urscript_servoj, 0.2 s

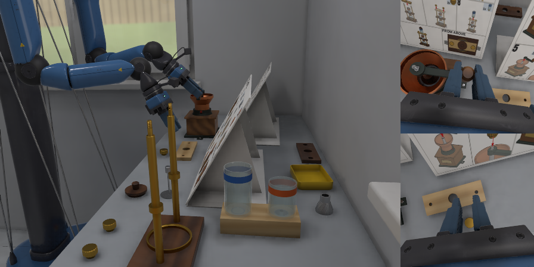R joints -22 -4 98 -13 -68 -153, 497 -99 101, 48 -3 -87, -5 -100 1, 22. L joints -25 -2 104 -25 -63 -153, 549 88 186, 71 8 -69, 1 -99 -11, 23. Torso joints 771. Base. Camera 765 -1145 397, -16 94 -28, 99 16 -3
servoj([-0.3800, -0.0650, 1.7054, -0.2259, -1.1838, -2.6770]) # right
rq_move(196) # right
servoj([-0.4425, -0.0354, 1.8161, -0.4435, -1.1019, -2.6694]) # left
rq_move(194) # left
set_torso([0.771])
set_base([0.000, 0.000, 0.0000])

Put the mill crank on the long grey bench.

servoj([-0.3932, -0.0962, 1.7281, -0.3212, -1.0485, -2.6032]) # right
rq_move(200) # right
servoj([-0.4441, -0.0353, 1.8168, -0.4477, -1.1051, -2.6670]) # left
rq_move(254) # left
